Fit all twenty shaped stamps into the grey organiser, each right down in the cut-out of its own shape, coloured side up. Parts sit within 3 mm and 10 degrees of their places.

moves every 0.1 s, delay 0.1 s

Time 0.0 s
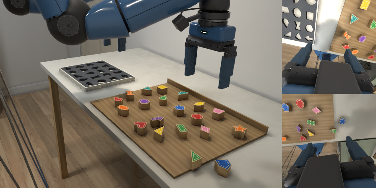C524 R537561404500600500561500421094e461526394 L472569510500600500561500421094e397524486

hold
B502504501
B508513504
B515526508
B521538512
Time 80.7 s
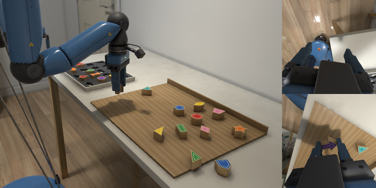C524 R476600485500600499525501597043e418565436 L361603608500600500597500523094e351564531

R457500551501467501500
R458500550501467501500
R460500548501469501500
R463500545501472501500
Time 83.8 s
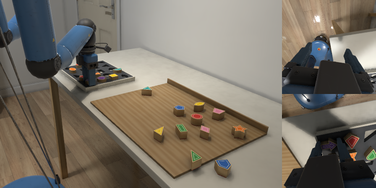C524 R443612523500600500444500583050e425565446 L361603608500600500597500523094e351564531

hold
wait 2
R500491500
R501482499
R504479498500503500500
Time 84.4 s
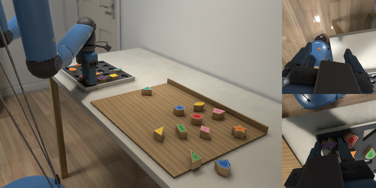C524 R443609523500600500443500583049e425565446 L361603608500600500597500523094e351564531

R508482496500508500490
R518487491500516500500
R529492486500525500500
R541496480500535500500
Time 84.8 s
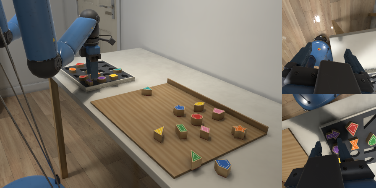C524 R449602520500600500460500591039e426565447 L361603608500600500597500523094e351564531

R549499476499542500500
R552500474499545500500
R553500474499545499500
R553500474499545499500
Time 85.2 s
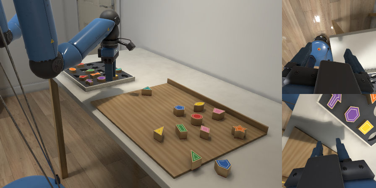C524 R470602510499600500522500598039e427565446 L361603608500600500597500523094e351564531

R553500474500545499500
R553500474500546499500
R553500475499546499500
R553500475499545500500
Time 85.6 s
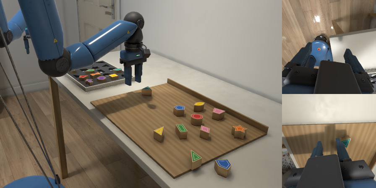C524 R494602498500600501579500561039e433564449 L361603608500600500597500523094e351564531

R553500474499545500500
R553500474499545499500
R553499475499546499500
R553499475500546499500
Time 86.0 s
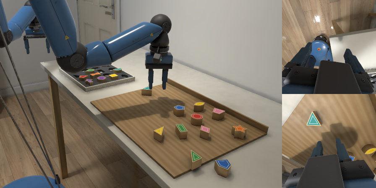C524 R517602487499600500600501496039e446562452 L361603608500600500597500523094e351564531

R553499475500545499500
R551500475499543499500
R548500477499541499500
R539502481500534499500
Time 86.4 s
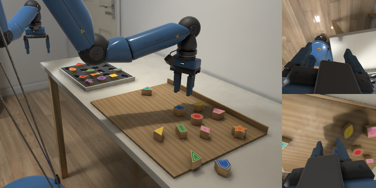C524 R539602476499600500576500435039e462556453 L361603608500600500597500523094e351564531

R530503486500525499500
R519504491500516500500
R510504496500509500500
R504503499
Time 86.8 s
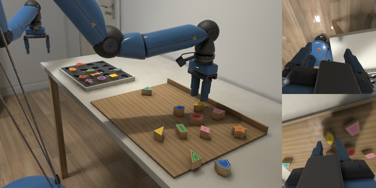C524 R551604470499600500549501413039e473550452 L361603608500600500597500523094e351564531

hold
R500500500500500499500
hold
R500501500
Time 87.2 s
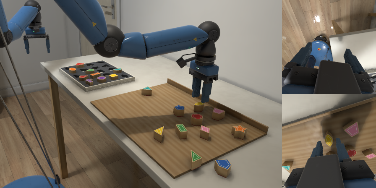C524 R551604470500600500548500412039e474549452 L361603608500600500597500523094e351564531

R500505500
R500511500
R500514500
R500514500500500500491
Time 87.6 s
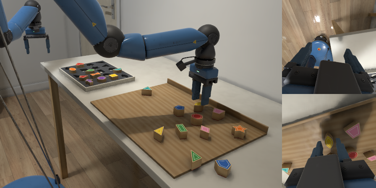C524 R551608470500600500548500412039e474549452 L361603608500600500597500523094e351564531

R499510500
R500506500
hold
hold
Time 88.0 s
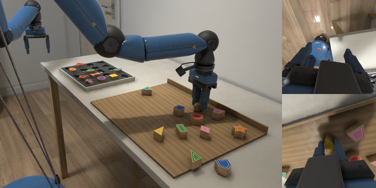C524 R551612470500600500548500412030e474549452 L361603608500600500597500523094e351564531

R500500500500500500492
hold
hold
hold
R499491500
